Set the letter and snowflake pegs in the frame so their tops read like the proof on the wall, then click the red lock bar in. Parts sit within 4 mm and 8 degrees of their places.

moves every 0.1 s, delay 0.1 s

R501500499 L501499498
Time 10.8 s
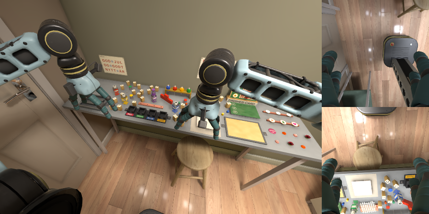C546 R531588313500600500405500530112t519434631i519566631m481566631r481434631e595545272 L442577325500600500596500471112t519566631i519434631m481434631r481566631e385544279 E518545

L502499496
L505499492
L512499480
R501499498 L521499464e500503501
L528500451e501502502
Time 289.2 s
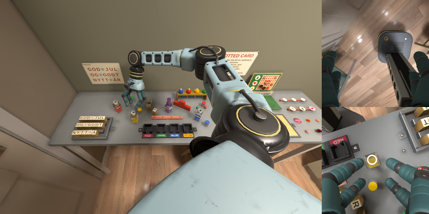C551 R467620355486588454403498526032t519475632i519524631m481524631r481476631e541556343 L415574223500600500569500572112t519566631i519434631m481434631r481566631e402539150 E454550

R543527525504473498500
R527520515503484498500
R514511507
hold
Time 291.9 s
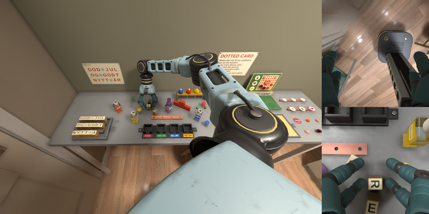C551 R482636363502590456400500496031t519477632i519523631m481523631r481477631e538562343 L415574223500600500569500572112t519566631i519434631m481434631r481566631e402539150 E454550

Rt500504500i500495500m500495500r500505500
Rt500504499i500494499m500495499r500505499
Rt500507498i500491497m500490497r500510497
R501499499t500501500i500499500m500498500r500503500
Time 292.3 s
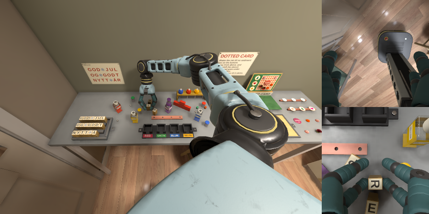C551 R482636363502590456400500496017t519483631i519517631m481518631r481481631e538562343 L415574223500600500569500572112t519566631i519434631m481434631r481566631e402539150 E454550

R501495499m500498500r500503500
R501488499t500497501m500497500
R500474499r500504499
R499459498500501500500m500496499
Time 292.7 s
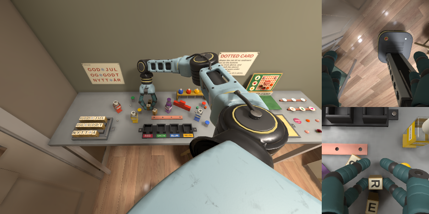C551 R482635363502590456400500496014t519485631i519515631m481519632r481482632e538561343 L415574223500600500569500572112t519566631i519434631m481434631r481566631e402539150 E454550

R492446492500506500500i500501500m500495499r500505499
R481441485499514500500e510477501
R464447473499527500500m500495498r500506498
R449458462498539500500m500494498
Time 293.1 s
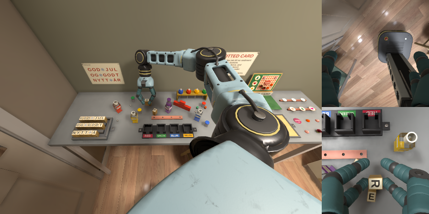C551 R479621362499590457400500501016t519484631i519516631m481518632r481482632e542556343 L415574223500600500569500572112t519566631i519434631m481434631r481566631e402539150 E454550

R438474454497547501500
R432486450497552502500r500506498
R430495449497554502500m500493498r500507498e493496501
R430502449497555503500m500493497e485493500
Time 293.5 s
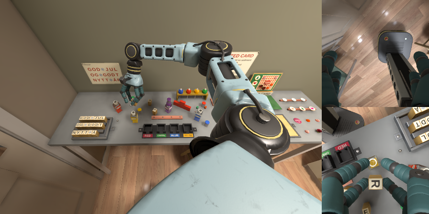C551 R462610350480590460411500545016t519484631i519516631m481518632r481482632e543552343 L415574223500600500569500572112t519566631i519434631m481434631r481566631e402539150 E454550

R430515449498555503500e473496501
R432529450498554504500m500492497e460498499
R435542451499552504500r500508497
R441549454499547505500
